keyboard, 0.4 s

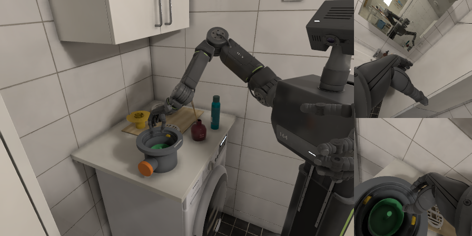R -103 477 830, -17 98 -10, -82 -8 57, 45, tips 13 10 105, 18 68 106, 4 67 105, -11 65 103, -24 66 93. L 171 146 243, -95 12 28, 27 -9 96, 81, tips 13 10 103, 18 -89 104, 3 -89 105, -11 -90 102, -24 -88 86. Base. Camera 1538, -1 46 89, 100 3 0

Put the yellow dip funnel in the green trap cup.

R> a28 w62 i9 q12 l2 z36 thumb 0 -13 -2 index 0 14 -1 middle 0 15 0 ring 0 18 -1 little 2 13 -5 L> a1 w1
